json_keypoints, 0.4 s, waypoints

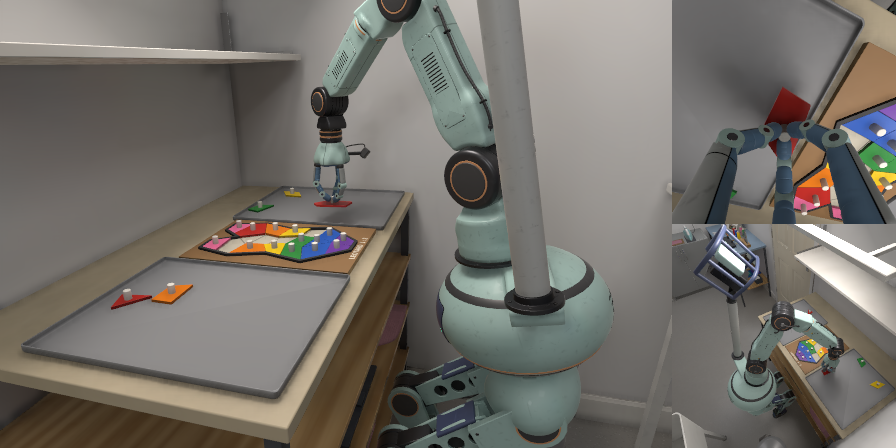R 345 -221 74, 0 0 -100, 16 99 0, 8, tips 0 -11 145, 11 6 145, -11 6 145. Base. Camera -13 917 404, 28 -90 -33, -96 -28 -4
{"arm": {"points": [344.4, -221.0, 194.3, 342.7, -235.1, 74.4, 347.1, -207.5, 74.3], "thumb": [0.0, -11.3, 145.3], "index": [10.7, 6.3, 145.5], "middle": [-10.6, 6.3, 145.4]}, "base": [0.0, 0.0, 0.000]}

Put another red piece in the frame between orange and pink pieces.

{"arm": {"points": [396.0, -155.9, 203.6, 384.7, -163.9, 84.0, 395.8, -147.2, 83.5], "thumb": [0.0, 2.4, 137.3], "index": [-7.7, -4.5, 133.2], "middle": [7.6, -4.4, 133.2]}, "base": [0.1, 0.0, 0.000]}
